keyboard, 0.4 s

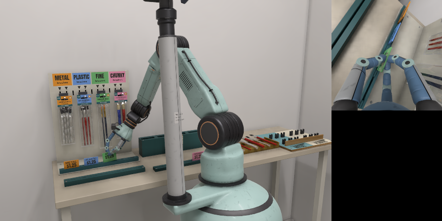R -267 446 1211, -59 78 -22, -41 -5 91, 0, tips 0 -10 146, 5 4 146, -6 4 145. Base. Camera 1410, 0 20 98, 100 1 0

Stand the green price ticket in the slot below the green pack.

> f4 k1 j1 z9
